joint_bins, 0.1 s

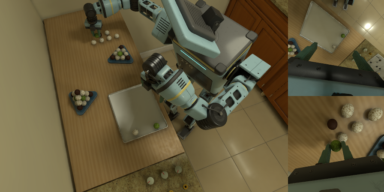R joints -37 79 59 78 83 -90 -64, 296 -726 73, 0 -1 -100, -67 74 -1, 33. L joints 122 7 -67 85 101 -115 83, 431 -3 325, 0 0 -100, 0 100 0, 110. Torso joints 460. Base. Camera 772 315 1151, -32 -35 -88, -74 68 -1

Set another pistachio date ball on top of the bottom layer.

130 119 133 149 125 119 139 73 128 128 128 128 128 128 128 255 128 128 128 128
